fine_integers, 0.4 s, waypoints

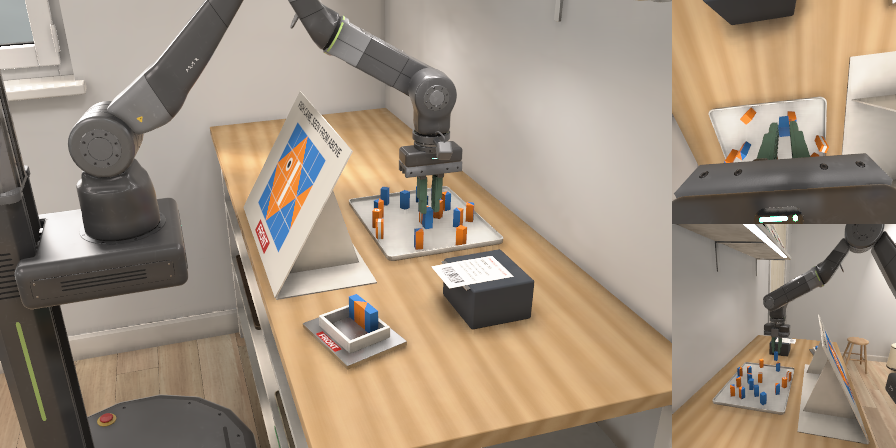R 643 -166 102, 0 1 -100, -100 4 0, 15. Base. Camera 163 -1298 650, 22 87 -43, 96 -27 -3
64263,-16571,10216,-21741,22608,96,1530,0,0,0

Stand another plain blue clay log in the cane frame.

54821,-27870,10463,-24932,19031,38,1241,-6,-4,1
